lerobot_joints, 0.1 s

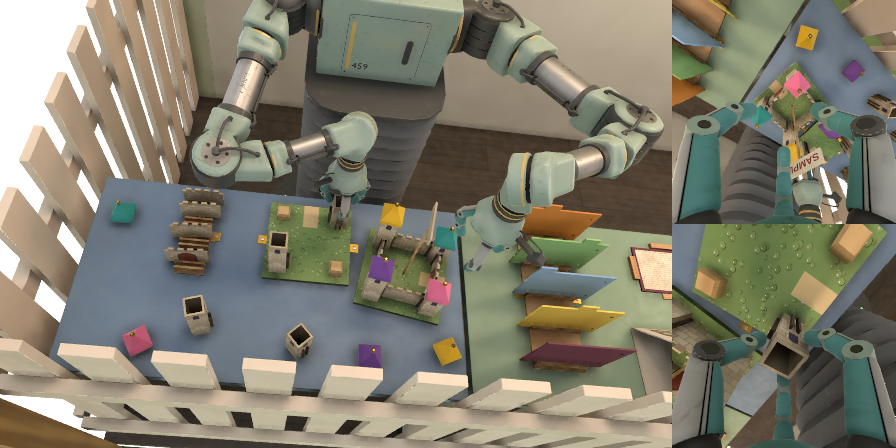R joints 75 19 -95 135 -152 117 75, 318 -44 92, 11 0 -99, -99 -1 -11, 50, tips 0 -31 146, 30 17 146, -29 17 146. L joints 100 38 -85 98 -124 125 -6, 505 199 287, 0 0 -100, 92 -39 0, 68, tips 0 42 147, 36 -21 147, -36 -21 147. Torso joints 391. Base. Camera 952 -149 1129, -49 8 -87, -4 99 11
{"right_j1.pos": 75.4, "right_j2.pos": 19.1, "right_j3.pos": -95.1, "right_j4.pos": 134.8, "right_j5.pos": -152.0, "right_j6.pos": 117.3, "right_j7.pos": 75.3, "right_grip.pos": 35, "right_thumb_x.pos": 0.0, "right_thumb_y.pos": -31.1, "right_thumb_z.pos": 145.8, "right_index_x.pos": 29.6, "right_index_y.pos": 16.9, "right_index_z.pos": 146.2, "right_middle_x.pos": -29.1, "right_middle_y.pos": 16.6, "right_middle_z.pos": 146.3, "left_j1.pos": 100.3, "left_j2.pos": 38.4, "left_j3.pos": -85.0, "left_j4.pos": 97.6, "left_j5.pos": -124.2, "left_j6.pos": 124.8, "left_j7.pos": -6.1, "left_grip.pos": 48, "left_thumb_x.pos": 0.0, "left_thumb_y.pos": 42.2, "left_thumb_z.pos": 147.1, "left_index_x.pos": 36.3, "left_index_y.pos": -21.2, "left_index_z.pos": 146.7, "left_middle_x.pos": -36.3, "left_middle_y.pos": -21.2, "left_middle_z.pos": 146.7, "t1.pos": 391.1, "forward.pos": 0.0, "left.pos": 0.0, "turn_left.pos": 0.0}

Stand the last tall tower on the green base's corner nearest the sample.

{"right_j1.pos": 78.3, "right_j2.pos": 18.8, "right_j3.pos": -92.3, "right_j4.pos": 136.4, "right_j5.pos": -149.0, "right_j6.pos": 119.6, "right_j7.pos": 75.8, "right_grip.pos": 39, "right_thumb_x.pos": 0.0, "right_thumb_y.pos": -36.1, "right_thumb_z.pos": 145.8, "right_index_x.pos": 31.6, "right_index_y.pos": 18.4, "right_index_z.pos": 146.2, "right_middle_x.pos": -30.7, "right_middle_y.pos": 17.8, "right_middle_z.pos": 146.3, "left_j1.pos": 100.3, "left_j2.pos": 38.4, "left_j3.pos": -85.0, "left_j4.pos": 97.6, "left_j5.pos": -124.2, "left_j6.pos": 124.8, "left_j7.pos": -6.1, "left_grip.pos": 48, "left_thumb_x.pos": 0.0, "left_thumb_y.pos": 42.6, "left_thumb_z.pos": 146.4, "left_index_x.pos": 36.9, "left_index_y.pos": -21.5, "left_index_z.pos": 146.8, "left_middle_x.pos": -36.9, "left_middle_y.pos": -21.5, "left_middle_z.pos": 146.7, "t1.pos": 391.2, "forward.pos": 0.1, "left.pos": -0.2, "turn_left.pos": 0.0}
